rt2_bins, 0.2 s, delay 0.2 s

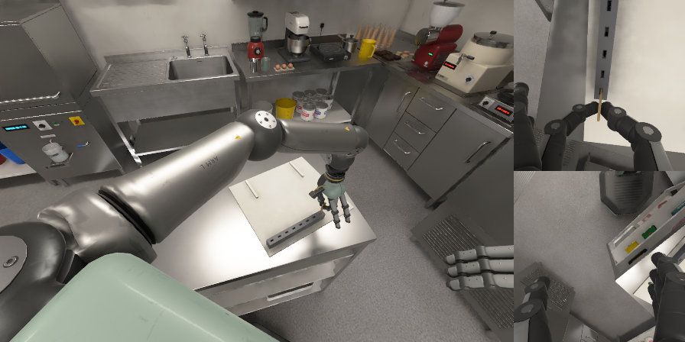R 378 -306 366, 0 0 -100, 0 100 0, 126, tips 0 -75 145, 23 74 147, 0 74 147, -23 74 147. L 616 -12 104, -5 -4 -100, 58 81 -7, 0, tips 0 9 145, 23 -91 138, 0 -7 146, -23 -91 138. Base. Head 25 47. Camera 128 31 750, 61 29 -74, 43 -90 0

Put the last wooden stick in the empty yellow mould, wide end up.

0 128 128 128 128 128 128 0 128 128 128 128 128 128 128 128 128 128 128 128 127 136 153 128 128 126 255 128 128 128 128 131 130 128 128 128 128 131 130 128 128 128 128 128
